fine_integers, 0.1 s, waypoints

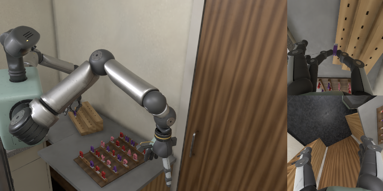R 501 -451 1297, 0 0 -100, 0 100 0, 126, tips 0 -75 145, 23 74 147, 0 74 147, -23 74 147. L 363 602 994, -7 -2 -100, 98 17 -8, 5, tips 0 11 145, 23 -78 145, 0 -12 146, -23 -78 145. Base. Camera 101 -1130 2006, 38 81 -45, 92 -40 5
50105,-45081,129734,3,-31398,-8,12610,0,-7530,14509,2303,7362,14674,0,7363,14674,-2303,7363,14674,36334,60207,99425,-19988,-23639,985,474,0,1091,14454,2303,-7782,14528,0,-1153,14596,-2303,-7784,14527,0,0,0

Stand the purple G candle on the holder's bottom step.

50106,-45176,129706,2,-31406,-20,12610,0,-7528,14510,2303,7360,14675,0,7360,14675,-2303,7360,14675,36621,65378,98903,-20203,-23422,834,0,0,223,14100,2303,-7837,14479,0,183,14033,-2303,-7839,14478,17,40,-11
